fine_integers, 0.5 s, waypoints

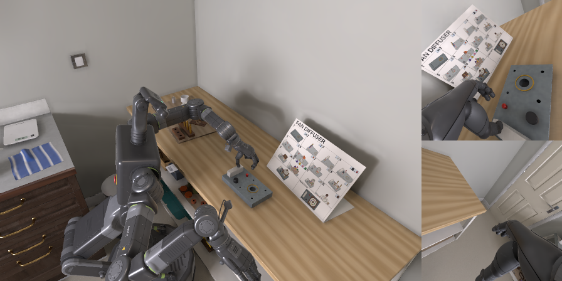R 301 -604 183, 0 0 -100, 70 -71 0, 96, tips 15 -12 123, 21 106 124, 4 106 125, -13 107 122, -28 104 102. L 549 -54 88, 0 0 -100, -92 39 0, 53, tips 15 -13 124, 24 -81 125, 6 -81 125, -10 -40 66, -22 -39 58. Base. Camera 90 -1040 1033, 22 78 -59, 96 -28 -1
30054,-60388,18282,29090,11862,32,9600,1498,-1204,12306,2111,10565,12424,397,10633,12532,-1252,10669,12162,-2814,10437,10222,54935,-5434,8813,-17381,26165,-6,5344,1493,-1275,12404,2372,-8114,12533,635,-8123,12523,-978,-4037,6574,-2162,-3928,5793,0,0,0

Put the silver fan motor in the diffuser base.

30055,-60360,18241,29090,11858,25,9600,1492,-1200,12307,2112,10562,12425,393,10631,12533,-1256,10666,12164,-2816,10434,10224,50610,12908,9652,-20531,23842,40,5202,1489,-1261,12392,2339,-8110,12535,635,-8023,12523,-972,-4013,6574,-2162,-3928,5993,6,-4,-4
